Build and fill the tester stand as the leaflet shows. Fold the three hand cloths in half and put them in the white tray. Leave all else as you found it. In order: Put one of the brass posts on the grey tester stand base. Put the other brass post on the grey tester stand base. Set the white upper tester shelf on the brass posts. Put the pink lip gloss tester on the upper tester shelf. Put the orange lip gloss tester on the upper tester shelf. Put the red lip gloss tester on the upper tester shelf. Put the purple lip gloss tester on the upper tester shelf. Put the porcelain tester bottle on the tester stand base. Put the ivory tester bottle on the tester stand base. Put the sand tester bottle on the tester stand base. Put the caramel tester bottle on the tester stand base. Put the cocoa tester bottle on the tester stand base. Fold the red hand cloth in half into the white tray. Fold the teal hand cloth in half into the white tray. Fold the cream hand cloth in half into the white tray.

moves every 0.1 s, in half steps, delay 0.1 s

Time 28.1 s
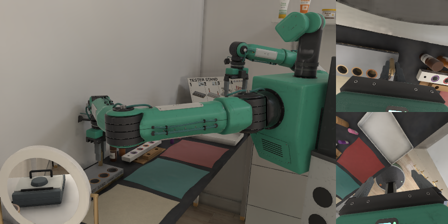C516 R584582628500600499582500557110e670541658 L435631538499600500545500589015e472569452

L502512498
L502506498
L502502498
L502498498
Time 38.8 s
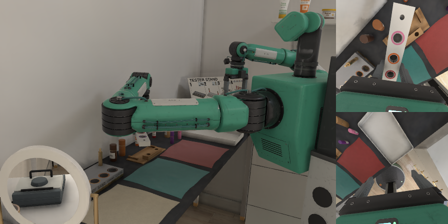C516 R583582628501600499582500557110e670541658 L472611558500600500596500529041e467567466

L498490457500462500500
L496490455500462500500
L496492457500462500500
L496492457500462502500
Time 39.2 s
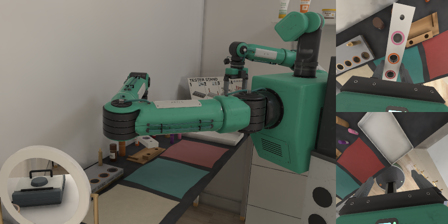C516 R583582628501600499582500557110e670541658 L471610549500600500583500556041e470566457

L496492459500462502500
L492492460500462500500
L487494464500462500500
L485496467500462500500
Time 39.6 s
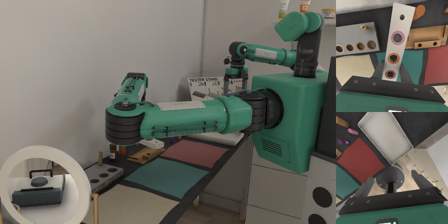C516 R583582628501600499582500557110e670541658 L468609541500600500564500577041e473566449

L482496471500462500500
L478496471500460500500
L478496471500460500500
L480496471500462500500
